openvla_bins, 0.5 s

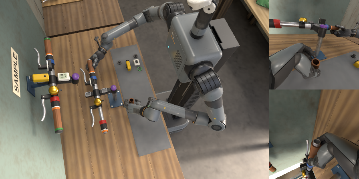R -289 -149 1361, -6 74 -67, -71 44 55, 37, tips 17 19 123, 26 73 125, 6 73 124, -13 42 58. L -20 78 1362, -13 -35 93, 99 -12 9, 44, tips 17 -17 123, 26 -77 125, 6 -77 124, -13 -40 67. Base. Camera 2210, 3 -41 -91

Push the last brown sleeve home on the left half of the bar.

128 128 128 128 128 128 119 128 132 128 128 125 129 128 125 129 128 127 132 129 128 128 128 128 128 72 128 123 128 128 134 128 128 134 128 128 128 128 128 128 128
